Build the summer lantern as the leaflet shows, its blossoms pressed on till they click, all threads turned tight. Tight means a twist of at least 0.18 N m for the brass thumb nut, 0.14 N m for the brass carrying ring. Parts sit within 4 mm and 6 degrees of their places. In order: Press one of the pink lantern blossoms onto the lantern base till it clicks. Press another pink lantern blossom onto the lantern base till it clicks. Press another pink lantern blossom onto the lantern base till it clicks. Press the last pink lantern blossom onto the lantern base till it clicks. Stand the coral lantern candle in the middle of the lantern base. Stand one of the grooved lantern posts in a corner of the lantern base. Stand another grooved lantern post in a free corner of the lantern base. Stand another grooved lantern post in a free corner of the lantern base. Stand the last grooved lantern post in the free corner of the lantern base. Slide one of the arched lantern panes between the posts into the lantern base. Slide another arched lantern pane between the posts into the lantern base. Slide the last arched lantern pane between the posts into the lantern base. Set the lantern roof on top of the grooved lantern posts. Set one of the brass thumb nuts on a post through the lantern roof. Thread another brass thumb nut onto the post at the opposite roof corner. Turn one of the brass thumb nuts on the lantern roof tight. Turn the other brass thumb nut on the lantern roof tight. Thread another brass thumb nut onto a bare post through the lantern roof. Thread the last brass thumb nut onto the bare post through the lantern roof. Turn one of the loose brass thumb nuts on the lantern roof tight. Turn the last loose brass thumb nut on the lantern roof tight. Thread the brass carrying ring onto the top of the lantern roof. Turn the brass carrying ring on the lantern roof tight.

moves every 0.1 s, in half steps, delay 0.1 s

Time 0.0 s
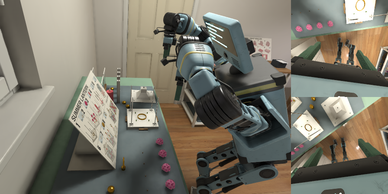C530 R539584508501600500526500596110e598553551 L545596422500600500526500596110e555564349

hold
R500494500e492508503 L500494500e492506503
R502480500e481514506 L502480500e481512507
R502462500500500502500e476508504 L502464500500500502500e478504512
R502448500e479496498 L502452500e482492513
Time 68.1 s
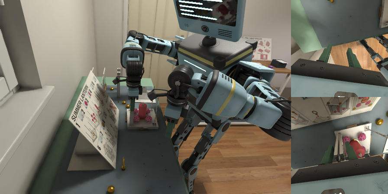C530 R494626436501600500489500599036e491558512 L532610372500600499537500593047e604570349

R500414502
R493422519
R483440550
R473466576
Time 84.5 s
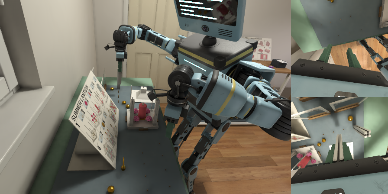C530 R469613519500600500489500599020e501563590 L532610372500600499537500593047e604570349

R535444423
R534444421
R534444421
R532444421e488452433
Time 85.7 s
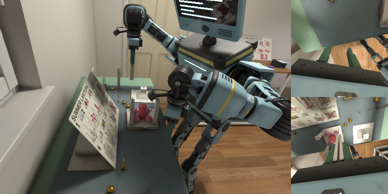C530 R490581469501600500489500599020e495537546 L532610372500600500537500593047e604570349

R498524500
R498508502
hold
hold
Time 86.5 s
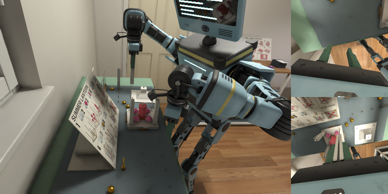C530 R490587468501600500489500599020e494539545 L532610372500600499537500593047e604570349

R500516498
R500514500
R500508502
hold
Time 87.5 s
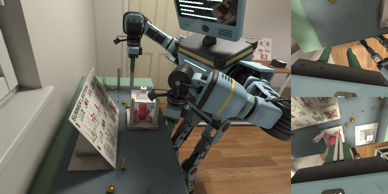C530 R490592468500600500489500599020e492541545 L532610372500600499537500593047e604570349

R500572500e489522498
R500580500e486532499
R500584500e485534497
R500582500e487532494
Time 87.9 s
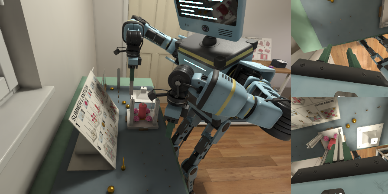C530 R490607468500600500489500599020e490546545 L532610372500600499537500593047e604570349

R500578500
R500578500
R500568500
R500550500
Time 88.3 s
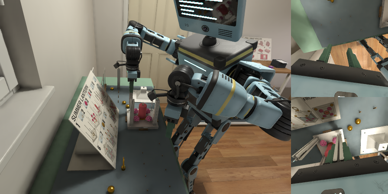C530 R490624468501600500489500599020e487554544 L532610372500600499537500593047e604570349

R500532500
R500520500
R500516500
R498508500
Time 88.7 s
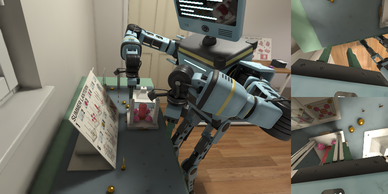C530 R491633468501600500489500599020e486558543 L532610372500600499537500593047e604570349

hold
hold
R500500500500500500516
hold
hold
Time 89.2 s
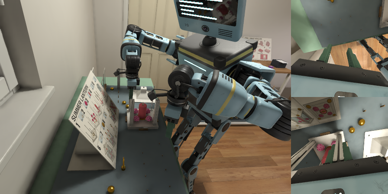C530 R490634468501600500489500599029e485559543 L532610372500600500537500593047e604570349

R500500500
R500490500
R500472500
R500448500e509470504
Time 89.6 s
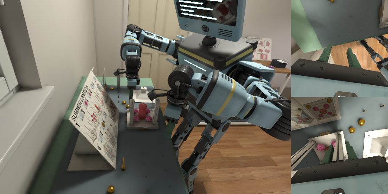C530 R490633468501600500489500599036e485559543 L532610372500600500537500593047e604570349

R500428500e512462508
R500418500e512462508
R500416502e514464510
R493422519e514468522
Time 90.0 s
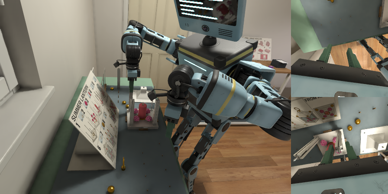C530 R490619468500600500489500599036e488552545 L532610372500600500537500593047e604570349

R483440550
R473464576
R468494591
R466514595e514524589
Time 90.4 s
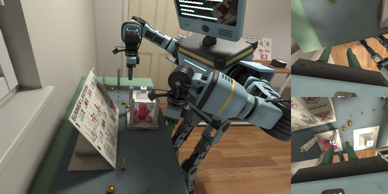C530 R487605478500600500489500599036e490548555 L532610372500600500537500593047e604570349

R466518595e520526588
R466514594e523530583
R466516595e527534581
R464514596e532532577
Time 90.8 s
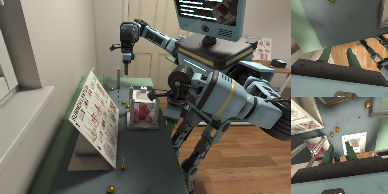C530 R480609499501600500489500599036e495554575 L532610372500600500537500593047e604570349

R466518595e533536569
R466516595e536538567
R466514595e537538560
R466516594e538534552
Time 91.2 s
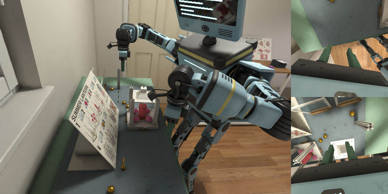C530 R472612520501600499489501599036e502562591 L532610372500600500537500593047e604570349

R467516589
R473514574
R481508554
R488504533
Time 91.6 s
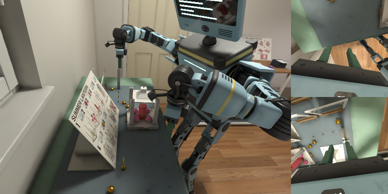C530 R465615541501600499489501599036e511570602 L532610372500600500537500593047e604570349

hold
hold
hold
R500500500500500502500
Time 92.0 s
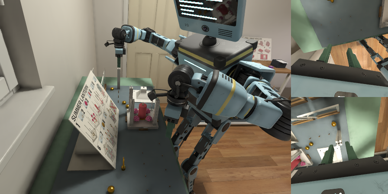C530 R464616544501600500489500599036e512571603 L532610372500600500537500593047e604570349

R500504500500500502504
R500514498
R499530496
R500548498
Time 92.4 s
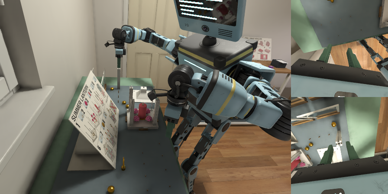C530 R464617543500600500489500599040e512571603 L532610372500600499537500593047e604570349

R500560500
R498564500
R500560500
R500548500
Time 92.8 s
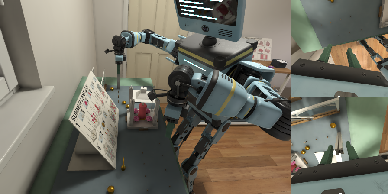C530 R464629543500600500489500599040e512574603 L532610372500600499537500593047e604570349

R500534500
R500518500
hold
hold
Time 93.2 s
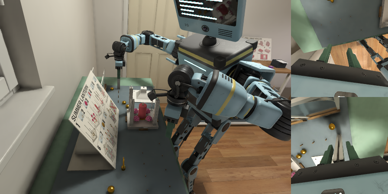C530 R464637543500600500489500599040e511575603 L532610372500600499537500593047e604570349

hold
R500500500500500500469
hold
hold
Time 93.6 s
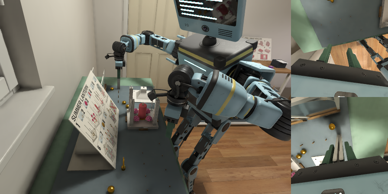C530 R464637543500600500489500599024e511575603 L532610372500600499537500593047e604570349

hold
hold
hold
R500488500
R500470500
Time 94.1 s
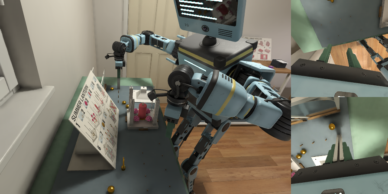C530 R464637543500600500489500599020e511575603 L532610372500600499537500593047e604570349

R503448495
R512430488e495480497
R525426469e490476492
R543438447e484474480
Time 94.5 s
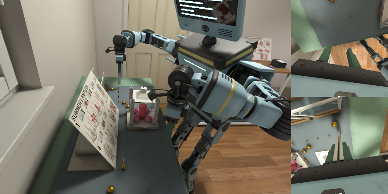C530 R465624541500600500489500599020e512573603 L532610372500600499537501593047e604570349

R555452435e482472477
R558452429e479464471
R560456428
R561456430
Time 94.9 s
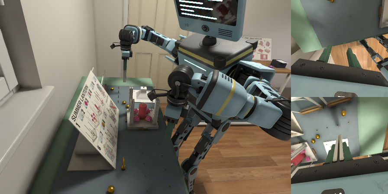C530 R477613527499600500489500599020e508566598 L532610372500600500537500593047e604570349

R560454428
R558454429
R558454429e478446443
R559456430e483442440
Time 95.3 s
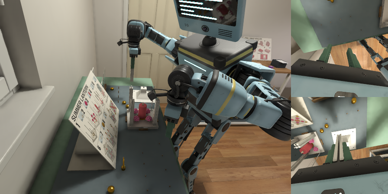C530 R490603511499600500489500599020e502557588 L532610372500600499537500593047e604570349

R559454430e486442435
R559456430e488448431
R558454429e493446428
R559456430e499448425
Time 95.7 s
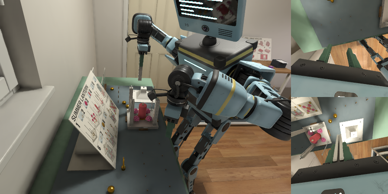C530 R505592494499600500489500599020e498542570 L532610372500600499537500593047e604570349

R561454430e505446424
R560454428e510448423
R557462431e506464422
R552480438e496488423
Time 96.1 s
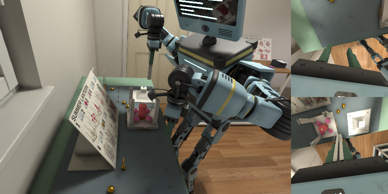C530 R516583480499600500489500599020e499532557 L532610372500600499537500593047e604569349

R537500455
R516524479
R503528495
R500516502
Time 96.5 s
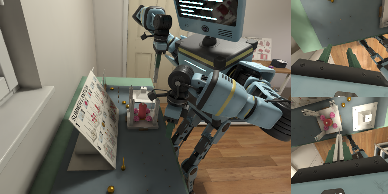C530 R523585472500600500489500599020e498531545 L532610372500600500537500593047e604570349

hold
hold
hold
R498506498
R495512497502500498500
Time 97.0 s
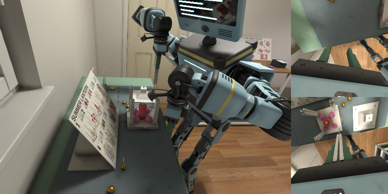C530 R523586472500600500489500599020e498532545 L532610372500600499537500593047e604570349

R498516498
R500514500
R500514500
R500512500
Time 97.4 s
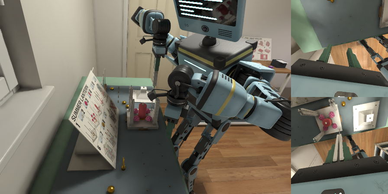C530 R522589472501600501489499599020e497533544 L532610372500600500537500593047e604570349

R500508500
hold
hold
hold
